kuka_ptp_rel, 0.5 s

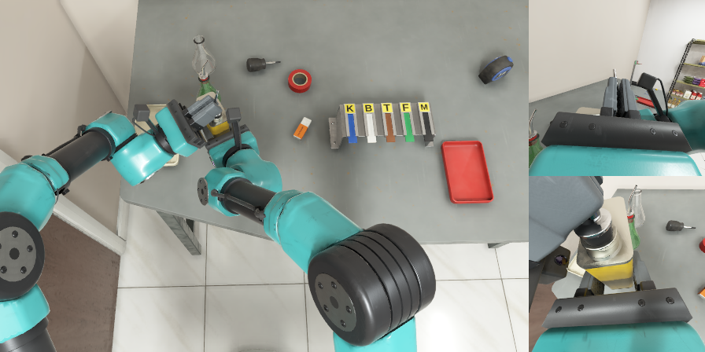R joints -28 49 101 12 -30 154, 720 92 163, 80 47 -37, 50 -87 -1, 42. L joints 5 45 90 110 77 32, 715 95 271, 47 -80 37, -86 -51 0, 6. Camera 285 -18 1027, 36 1 -93, 2 -100 0

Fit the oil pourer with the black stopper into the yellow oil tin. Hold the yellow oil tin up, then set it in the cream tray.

R: GRIP(31.6)
L: PTP_REL {A1 0.00, A2 0.07, A3 0.03, A4 0.03, A5 0.03, A6 -0.19}
L: GRIP(17.0)
